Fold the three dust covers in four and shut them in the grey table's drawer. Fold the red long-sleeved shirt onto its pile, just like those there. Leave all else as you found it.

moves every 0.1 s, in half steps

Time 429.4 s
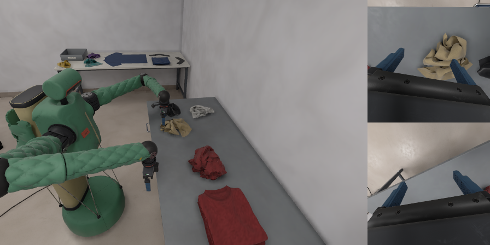C536 R468708403500600500499500600110e372613330 L473718553500600500500500600110e413678663

R497496500 L499498501
R491492508500496500500 L501486501500498500500
R480486517500490497500 L506470503500494500500
R465474530503482494500 L513446504500490497500
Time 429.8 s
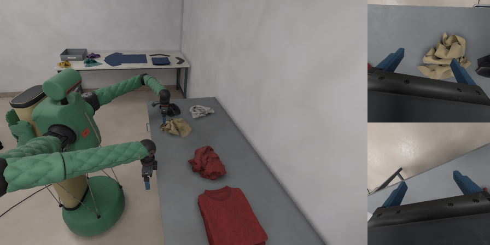C536 R467707404500600500496500600110e371613329 L474715553500600500498500600110e413678662

R451464542504474493500 L519426503500484497500
R443458549504468493500 L524412503500482497500
R442458550504466493500 L527410503501482499500e521458476
R442458550504468493500 L527412506501482499500
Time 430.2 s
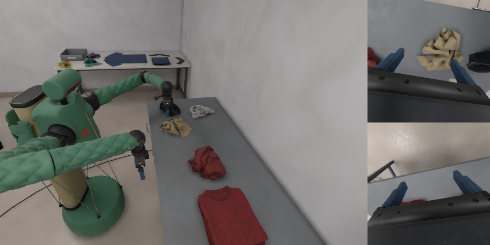C536 R455699414506600503473498596110e364614327 L479697554501600501485500599110e415671660

R441458551504468493500 L527408506500480497500
R441458551504468493500 L526412504500480497500e514452478
R442458553504468493500 L524410503500482497500e509430475
R442458553504468493500 L524410503501482499500e506428476
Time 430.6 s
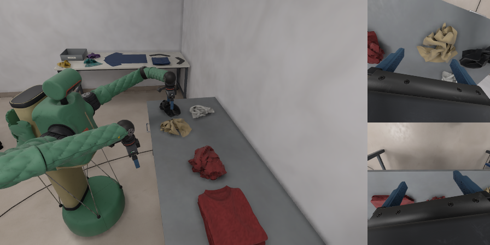C536 R443691425510599507452499588110e359614325 L485679554503600501471500596110e417660656

R439458553504466493500 L526408504501482499500e501422474
R442460550504468493500 L526412504503482497500e504430471
R441460551504468493500 L526410507501480496500e498426472
R449464545504472496500 L523424504500484497500e498434472
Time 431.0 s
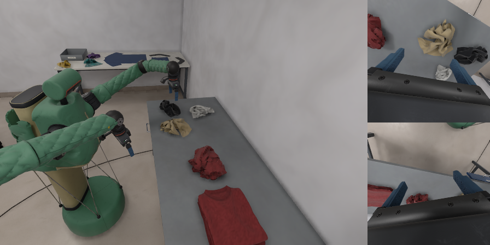C536 R432683435514598512433500574110e355614324 L491662555504600502459500591110e416644651

R460470536503478497500 L517436505500488497500
R474480523501486499500 L509460502500492497500
R488490511
L500496503500498500500
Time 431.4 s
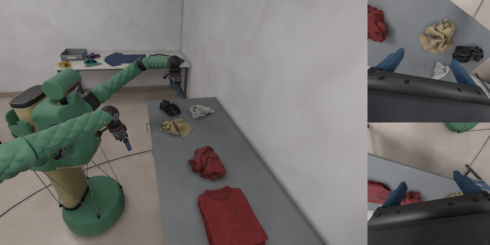C536 R427680439513598514427500568110e354613324 L493655555505600502455500589110e415637649

L499498501
hold
hold
hold
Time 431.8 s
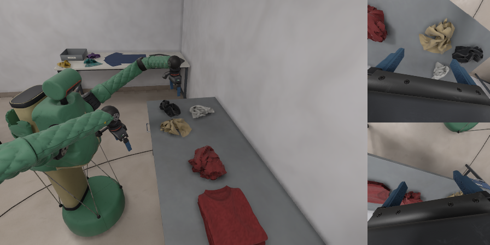C536 R428680439513598514427500568110e354613324 L493655555505600502454500589110e416637649

R496494502 L493496502
R495494503
hold
hold
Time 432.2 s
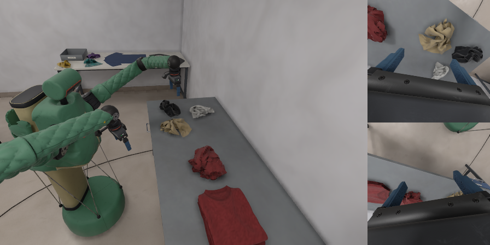C536 R427679439513598514427500568110e354613324 L492655555505600502454500589110e415637649

hold
B501502503
B504511515
B508523533
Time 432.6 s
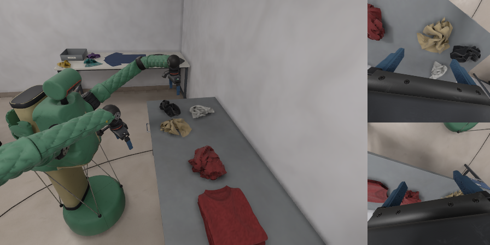C536 R429680444513598515425500566110e357613327 L491654561505600503452499588110e414637652

B511534549
L501502520 B513540557
B513540557
B511533547
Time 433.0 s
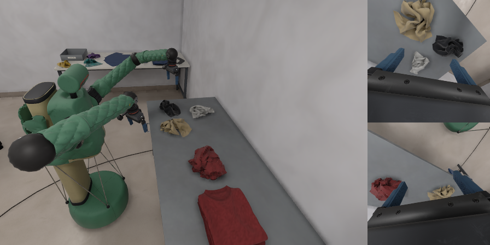C536 R441679481510598515416500554110e386611352 L484656608504600502439501579110e393638681

B507519528
hold
hold
hold
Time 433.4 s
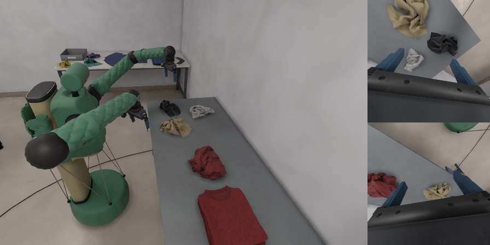C536 R442680485510598517414500551110e394614357 L481654612504600504437500577110e387636689

hold
hold
hold
L496496499
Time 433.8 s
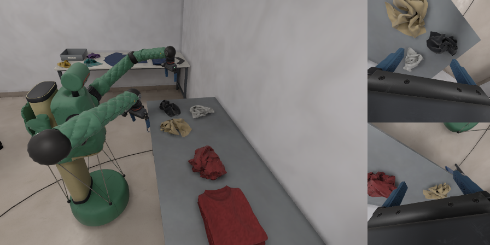C536 R442679488510598516414500551110e395612360 L481655615504600503436500577110e386637690

R497498495
hold
hold
hold
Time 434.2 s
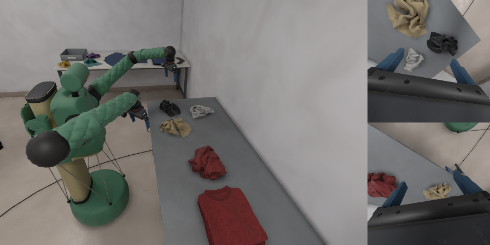C536 R442680486510598517414500551110e395613359 L481655614504600503437500577110e386637689

hold
R499496499
R500496497501502499500
R503494494503504500500
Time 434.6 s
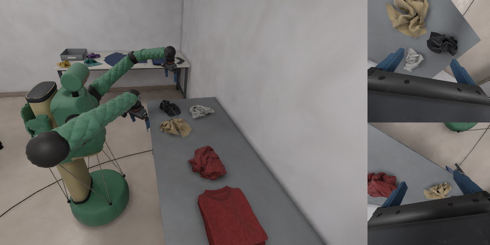C536 R443679486510598517415500552110e394613358 L481655614504600503437500577110e386637689

R504492493503506500500
R505492491503506500500
R505492488504508498500e494504495
R508492485504510498500e491504492
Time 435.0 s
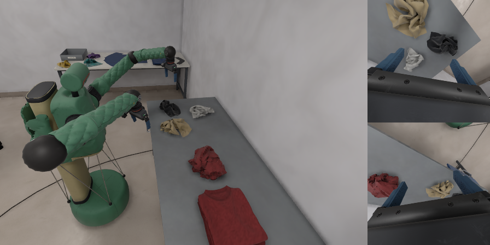C536 R444678484512597519417499556110e393615356 L482655614504600503437500577110e386637689

R509490484506510500500e491508492
R510488482506510500500e491512489
R512488481507512501500e491516486
R513488479508514500500e488516487
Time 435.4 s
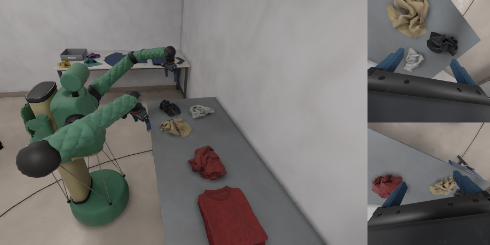C536 R447676480513596523422495563110e389618353 L481655614504600503437500577110e386637689

R514488478508514500500e488520484
R516486476508514500500e488520484
R516488474510516501500e488524481
R517488472511518499500e485526481
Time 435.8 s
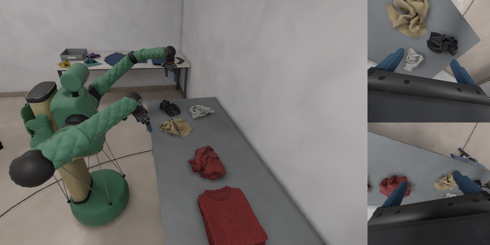C536 R451675475516595528429491570110e385624348 L481655614504600503437500577110e386637689

R517488472511518499500e486530480
R517488472513516501500e486530482
R518488471514518502500e486536480
R520490469514518502500e488538481
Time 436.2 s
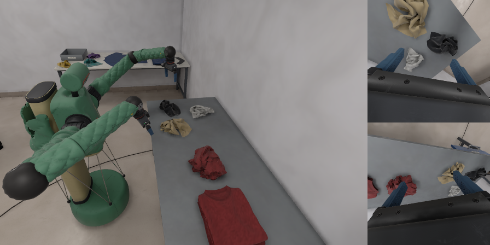C536 R455673469519592535439483577110e380633342 L481655614504600503437500577110e386637689

R520490469514518502500e489538482
R518492471514518502500e491538484
R520492472516520503500e492544482
R521494473517520505500e495544485
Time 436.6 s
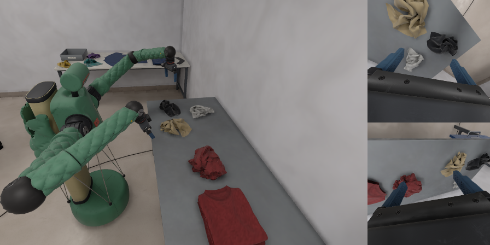C536 R460672462522588543450473582110e377644337 L481655614504600503437500577110e386637689

R521496473517518505500e496546486
R520498475517518505500e498548487
R521500476519516506500e502552489
R524500479519516506500e507554490
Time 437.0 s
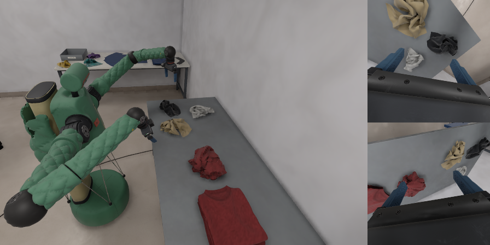C536 R465672457524583551461460583110e376657333 L481655614504600503437500577110e386637689

R524502482519516506500e509554492
R523506486519516509500e511554494
R523506489519514509500e513546498
R525510493518514510500e515546498
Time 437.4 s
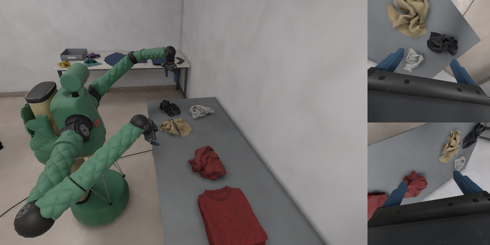C536 R471673455525577559473447580110e379671332 L482655614504600503437500577110e386637689

R524512497518512510500e520542502
R526516501518510510500e526554504
R526518504516510512500e532564507
R527524508515508513500e546580512 Le507498495
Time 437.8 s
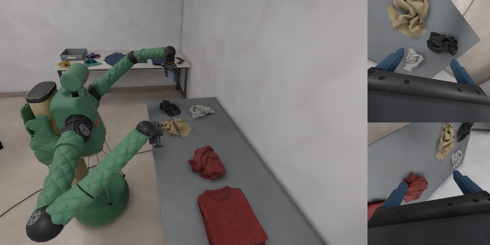C536 R477677456523571567484435575110e384681332 L481655614504600503437500577110e386637689

R528524514515506513500e550574516
R530526521514504515500e565584523
R531528531512502516500e577586531
R532530536508502515500e575570533 Le511506497
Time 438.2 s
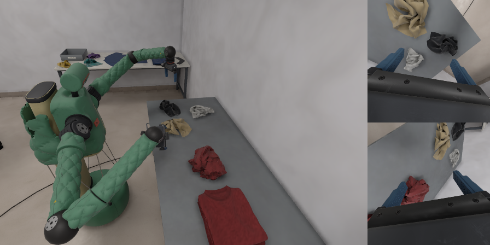C536 R484683460517567572493428569110e393693335 L482654614504600503437500577110e386637689

R526530542505500515500e571558534
R525530550505498515500e577556540
R526526552504498514500e574542540
R526530558501498514500e579540547
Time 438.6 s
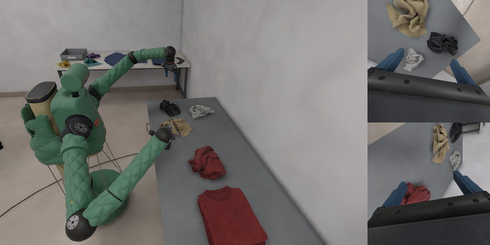C536 R490690470509567574500426567110e406702342 L481655614504600503437500577110e386637689

R523526561501496514500e578532548
R521524567499496513500e576522550
R518526570496496513500e578516551
R517520571495494512500e580512558
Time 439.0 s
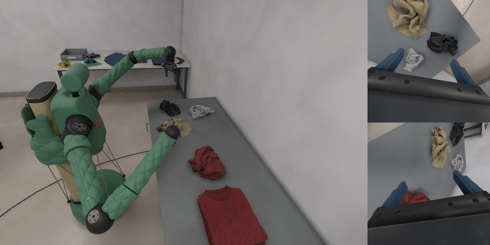C536 R495696483500568573506427568110e420706351 L482655614504600503437500577110e386637689

R514520574492494512500e580508561
R513518576491494510500e579500562
R508518575489496509500e571490556
R507516576489496509500e573486562
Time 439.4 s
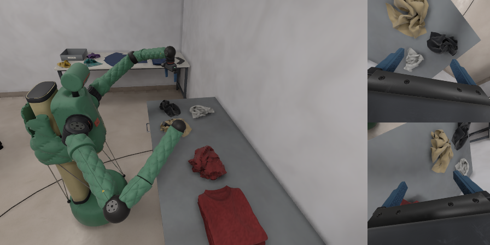C536 R498700498492573568508432573110e435705362 L481655614504600503437500577110e386637689

R504514573488494508500e569480561
R504514571488494505500e566476564
R502514569486496504500e563470564
R501512568483496504500e562468566
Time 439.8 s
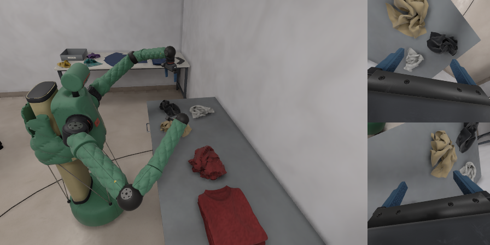C536 R499704513486578561508440579110e447700373 L481655614504600503437500577110e386637689

R501510565483496504500e557462565
R499510558482498502500e552458562
R500510557483498501500e547456561
R500510551482498500500e545458561
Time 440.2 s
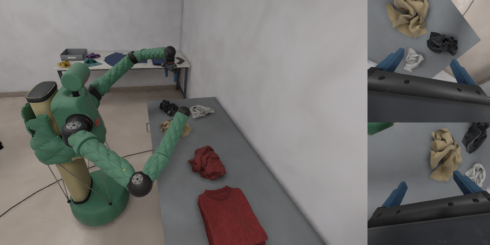C536 R500707525483585550508450586110e457690384 L481655614504600503437500577110e386637689

R500510548482498500500e542456561
R500508543481500497500e536454559
R501504538481500497500e531450555
R502508534481502497500e529452555
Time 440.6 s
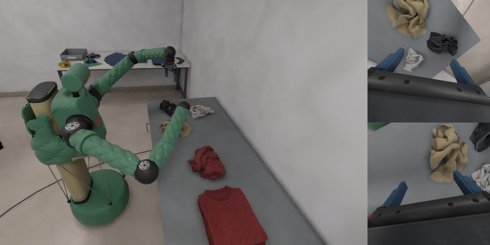C536 R500709534484591538507462592110e464680395 L481655614504600503437500577110e386637689

R503502532481502497500e527450557
R503504527483502495500e523454553
R504504522483502495500e521458554
R507502519484502494500e518460551
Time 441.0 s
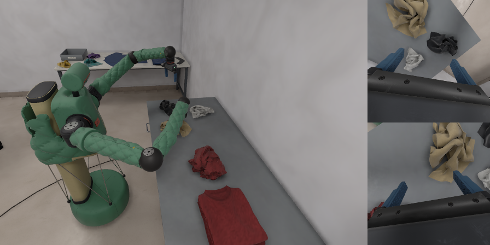C536 R502711539487595527508474596110e468669404 L481655614504600503437500577110e386637689

R508500515484502494500e515460549
R506498514484502494500e512456546
R508498509484504494500e510456543
R507498507487504494500e510464543
